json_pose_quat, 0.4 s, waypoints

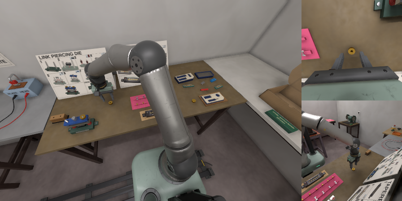R 488 315 59, 0 0 -100, -2 100 0, 49. Base. Camera 6 133 586, 60 -14 -79, -23 -97 0
{"arm": {"position": [0.488, 0.315, 0.059], "rotation": [0.000, 0.012, -1.000, 0.000], "gripper": 0.049}, "base": [0.000, 0.000, 0.000]}

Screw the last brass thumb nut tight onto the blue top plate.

{"arm": {"position": [0.489, 0.316, 0.016]}}
